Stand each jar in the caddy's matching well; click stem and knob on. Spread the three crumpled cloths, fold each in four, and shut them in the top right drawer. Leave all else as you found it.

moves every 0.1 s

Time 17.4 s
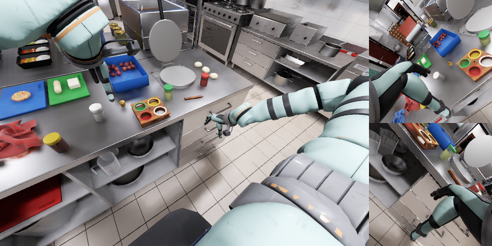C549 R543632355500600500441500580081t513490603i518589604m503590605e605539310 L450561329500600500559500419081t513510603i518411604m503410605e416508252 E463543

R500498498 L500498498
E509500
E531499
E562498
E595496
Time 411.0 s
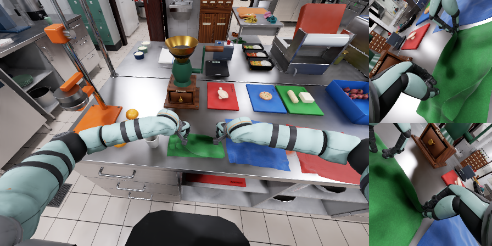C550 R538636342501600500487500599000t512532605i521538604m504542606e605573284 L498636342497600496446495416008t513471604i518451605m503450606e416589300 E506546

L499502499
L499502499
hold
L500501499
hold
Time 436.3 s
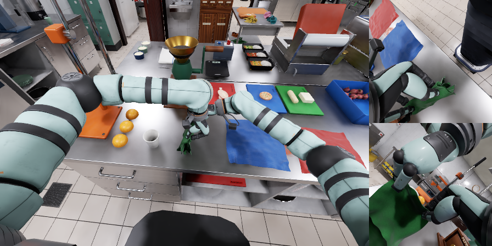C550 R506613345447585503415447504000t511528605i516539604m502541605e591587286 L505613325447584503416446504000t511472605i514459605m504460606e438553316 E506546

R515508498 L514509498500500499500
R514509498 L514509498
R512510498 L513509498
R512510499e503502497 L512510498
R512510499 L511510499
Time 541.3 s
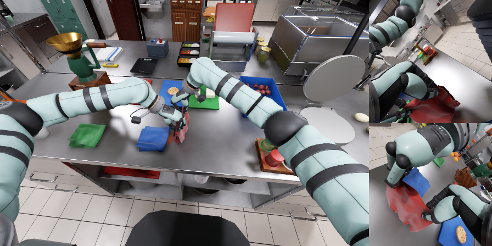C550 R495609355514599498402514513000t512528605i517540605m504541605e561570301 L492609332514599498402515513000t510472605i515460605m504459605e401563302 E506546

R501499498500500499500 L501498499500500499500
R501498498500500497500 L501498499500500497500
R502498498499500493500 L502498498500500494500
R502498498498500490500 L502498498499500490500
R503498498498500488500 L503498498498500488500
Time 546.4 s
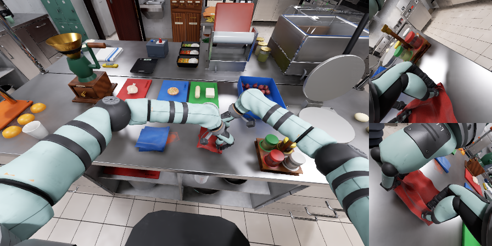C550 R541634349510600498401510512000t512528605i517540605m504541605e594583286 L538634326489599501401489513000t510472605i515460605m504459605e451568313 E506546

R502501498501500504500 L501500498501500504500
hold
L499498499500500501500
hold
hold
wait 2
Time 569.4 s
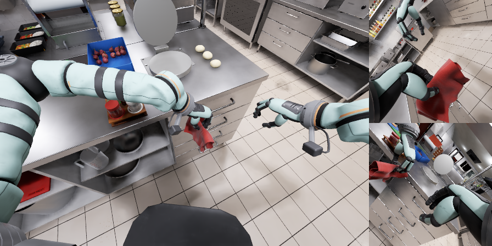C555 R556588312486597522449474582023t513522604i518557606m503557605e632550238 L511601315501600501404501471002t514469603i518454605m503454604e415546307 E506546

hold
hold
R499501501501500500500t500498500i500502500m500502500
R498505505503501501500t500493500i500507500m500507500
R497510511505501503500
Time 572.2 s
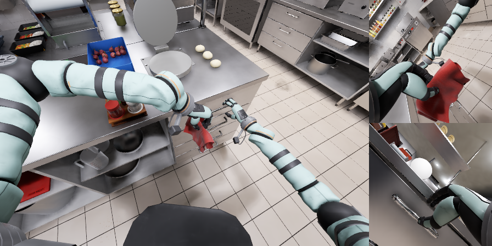C555 R547630358466562571473422556036t513515604i518564606m503564605e596610248 L511601314501600501404501471002t514469603i518454605m503454604e416546307 E506546

R501498500501500500500
hold
R500498499
hold
hold
R499500500t500502500i500498500
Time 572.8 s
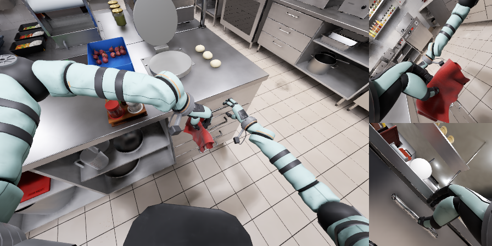C555 R547630358466562571473421555036t513515604i518564606m503564605e596610248 L511601314501600501404501471002t514469603i518454605m503454604e416546307 E506546

R498501501t500506499i500495499m500498499
R497503503t500502500i500497500m500498500
R496505506t500503500i500497500
R495507508t501508499i500494499m500497500
R495509508t500501500i500499500m500499500
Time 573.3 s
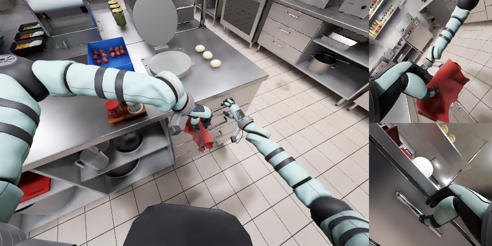C555 R545633361466562571473421555027t513520604i518559605m503561605e593611251 L511601314501600501404501471002t514469603i518454605m503454604e416546307 E506546

R494508508t500498500i500502500
R494508509
R495507508
R496505507
R497503504
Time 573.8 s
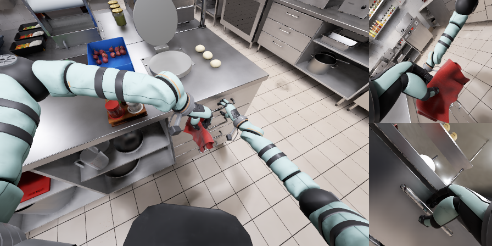C555 R543638367466562571473421555030t513518604i518560605m503561605e588611256 L511601314501600501404501471002t514469603i518454605m503454604e416546307 E506546

R498501502
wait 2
R500498499
hold
Rt500502500i500498500m500498500
Rt500504500i500495500m500495500
hold
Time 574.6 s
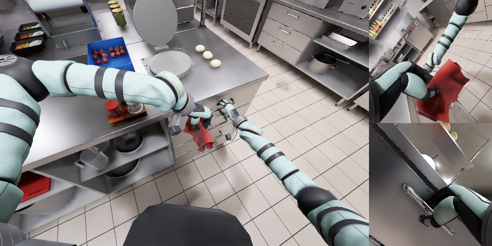C555 R542638367466562571473421555026t513520604i518559605m503559605e587611257 L511601314501600501404501471002t514469603i518454605m503454604e416546307 E506546

Rt500503500i500495500m500495500
Rt500503500i500495500m500495500
Ri500495500m500495500
Rt500503500i500495500m500495500
Rt500503500i500495500m500495500
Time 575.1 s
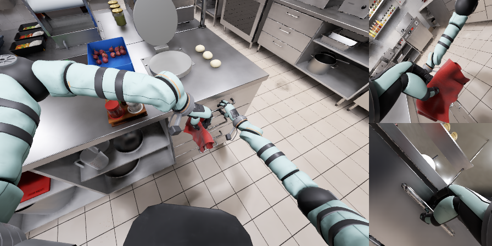C555 R542638367466562571473421555013t513525604i518550605m503551605e587611257 L511601314501600501404501471002t514469603i518454605m503454604e416546307 E506546

Rt500503500i500495500m500495500
Rt499503500i500495500m500495500
Rt499504500i500494500m500495500
Ri500495500m500495500
Rt500504500
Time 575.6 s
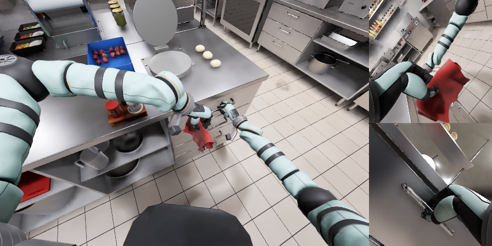C555 R542638367466562571473421555004t512528604i518545606m503544605e587611257 L511601314501600501404501471002t514469603i518454605m503454604e416546307 E506546

Rt501508498i499491497m500497499
Rt504527488i498479490m501492495
Rt507540473i496469480m501487490
Rt508542468i496467476m501486490
Rt508541469i496467477m501487492
R501495497500500500500t507539470i496469478
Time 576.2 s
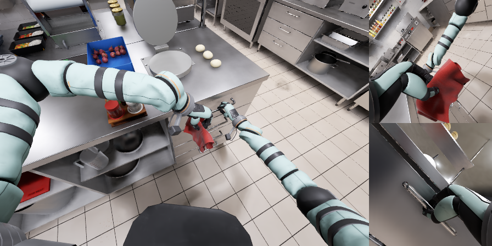C555 R542639367466562571473421556000t513534603i518540604m504538602e587611256 L511601314501600500404501471002t514469603i518454605m503454604e416546306 E506546

Rm501491494
Rm501491494
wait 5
Rt507539470m501492495
hold
hold
R501494496
R501494495
R502494494
R503494491
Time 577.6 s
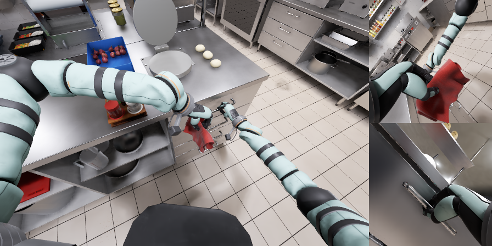C555 R542639367466562571473422556000t513534603i518541605m504538603e587611256 L511601314501600500404501471002t514469603i518454605m503454604e416546306 E506546

R504494490
R505494489m501489492
R505494488
R505494488
R504495489
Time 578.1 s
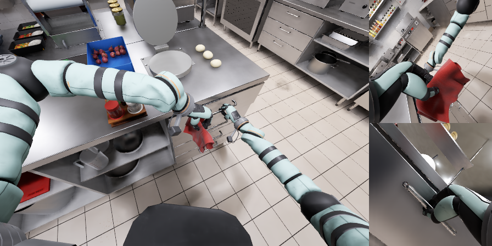C555 R544639364466562571473422556000t513534603i518541605m504537603e589611253 L511601314501600501404501471002t514469603i518454605m503454604e416546306 E506546

R504494490
R504494490
R504495491
R504495491
R503494491
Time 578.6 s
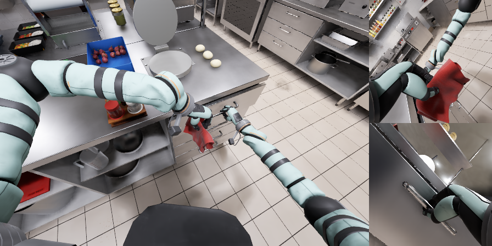C555 R545639361466562571474422556000t513534602i518541605m504537602e590612250 L511601314501600500404501471002t514469603i518454605m503454604e416546306 E506546

R503494493
hold
hold
R502495495
R503495493
R504495490
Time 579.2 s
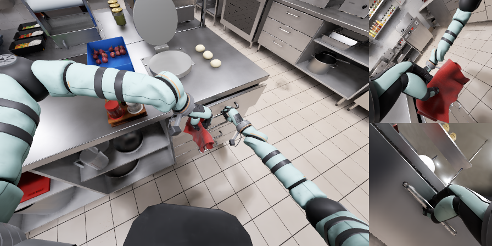C555 R545639360466562571473422556000t513534602i518541605m504537602e591612249 L511601314501600501404501471002t514469603i518454605m503454604e416546306 E506546

R506495485
R509495480
R511495477
R511495475
R512495474
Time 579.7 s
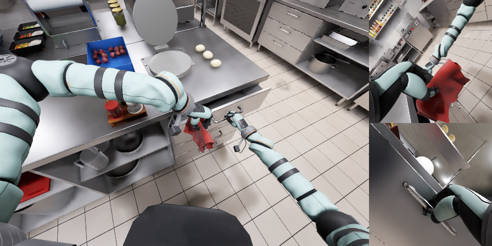C555 R549639353466562571473422556000t513534602i518541605m504537602e595613241 L511601314501600500404501471002t514469603i518454605m503454604e416546306 E506546

R512495474
R512495474
R512495474
R512495474
R512495474
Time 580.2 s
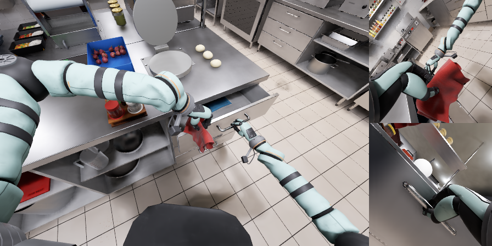C555 R555639340466562571473422556000t513534602i518541605m504537602e601613230 L511601314501600500404501471002t514469603i518454605m503454604e416546306 E506546

R512495474
R512495474
R512495474
R512495474
R512495475
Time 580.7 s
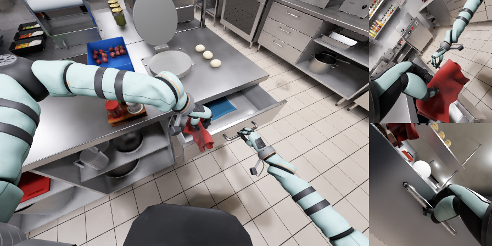C555 R560639330466562571473422556000t513534602i518541605m504537602e605610218 L511601314501600500404501471002t514469603i518454605m503454604e416546306 E506546

R512495475
R512495474
R512495475
R511495477
R509495479
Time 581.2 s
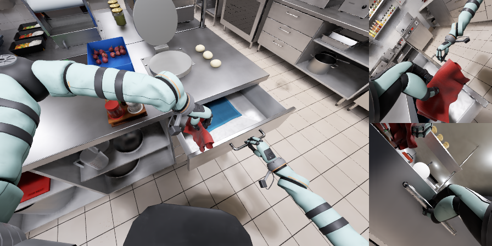C555 R565639319466562571473422556000t513534602i518541605m504537602e608607208 L511601314501600500404501471002t514469603i518454605m503454604e416546306 E506546

R507495484
R505495489
hold
hold
R500498499
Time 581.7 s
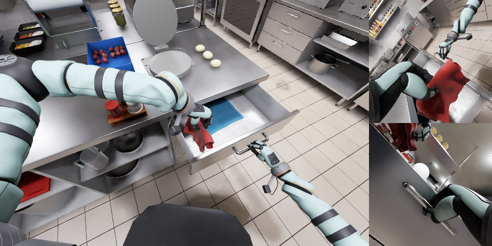C555 R567639314466562571473422556000t513534602i518541605m504537602e609606205 L511601314501600501404501471002t514469603i518454605m503454604e416546307 E506546

hold
hold
hold
hold
R500498499
hold
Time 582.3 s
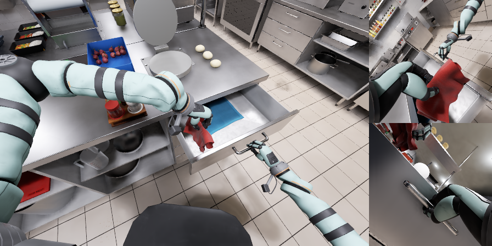C555 R567640316466562571473421556000t513536601i518541605m504534600e608606206 L511601314501600501404501471002t514469603i518454605m503454604e416546307 E506546

R500497498t507536471i496470478
hold
R500498499m500493495
Rt506535471
Rt506534472i497471479
Rt506533471i497472479
Rt504526480i498479487m499495497
Rt500507494i501495498m500499499
Rt498495499i502505502m499502501
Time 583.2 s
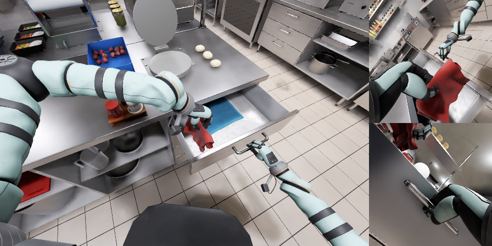C555 R567641316466562571473422556000t513536600i518540604m504534600e608607207 L511601314501600501404501471002t514469603i518454605m503454604e416546307 E506546

Rt497495498i502506502m499503501
Rt497495499i500506502m499504501
Rt497495499m499504501
Rt498491501i500507500m499508502
Rt498485503i500513500m499517504
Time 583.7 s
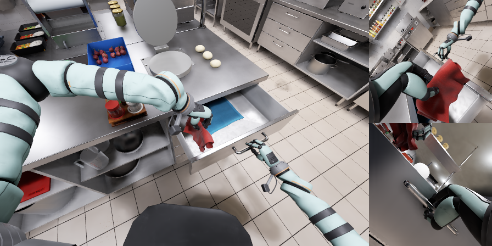C555 R567640316466562571473421556000t512531598i520548607m503538601e608606207 L511601315501600501404501471002t514469603i518454605m503454604e416546307 E506546

Rt500485504i499514499m499520504
Rt500490504m500516503
Rt501497502m501509501
Rt501500502i499501500
Rt501501501i499501500
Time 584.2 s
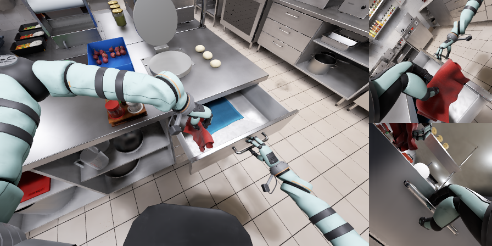C555 R567640316466562571473421556032t511516603i519561606m503560605e608606207 L511601315501600501404501471002t514469603i518454605m503454604e416546307 E506546

Rt501501501m500501500
Ri499500499
hold
Rt500501500
Rm501501500
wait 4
R498499499m500501500
hold
Rm499502500
R499498500t501501501
hold
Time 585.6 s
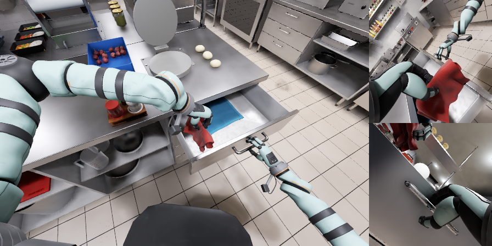C555 R567640316466562571473421556031t512517604i517561605m503560605e608607207 L511601315501600501404501471002t514469603i518454605m503454604e415546307 E506546

R500497499m500502501
R502494495 L499500500
R504489490 L500502502500500501500
R505486486m500499500 L500505504499499503500
R506485485 L501507505499499504500
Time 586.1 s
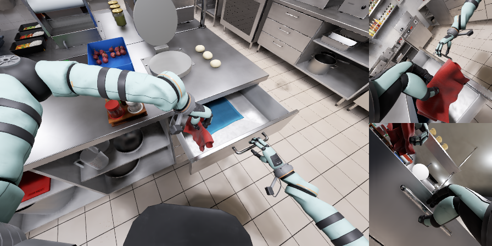C555 R568637313466562571473422556031t513518605i517561605m503562606e610604203 L511602316499600500404500470002t514469603i518454605m503454604e417546308 E506546

R507482485499500500500 L501510506498499505500
R508479485498499499500 L501512509498499505500
R505475489497497498500 L501512509499499505500
R502471495495495497500 L501512509499498506500
R501471498494494496500 L501512509498498506500
